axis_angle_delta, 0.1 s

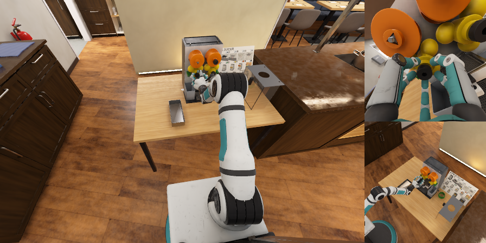R 894 -74 235, 100 0 0, 0 10 -100, 44, tips 0 -30 147, 28 -9 146, 18 24 146, -18 23 146, -28 -9 147. Base. Head -9 52. Camera 18 175 823, 61 -9 -78, -15 -99 0

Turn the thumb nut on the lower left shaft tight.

position: 0.0 0.0 0.0; rotation: -1.00 -0.06 -0.02 0.2; gripper: 4.4; thumb: 0.0 0.0 0.0; index: 0.0 0.0 0.0; middle: 0.0 0.0 0.0; ring: 0.0 0.0 0.0; little: 0.0 0.0 0.0
base: 0.0 0.0 0.0
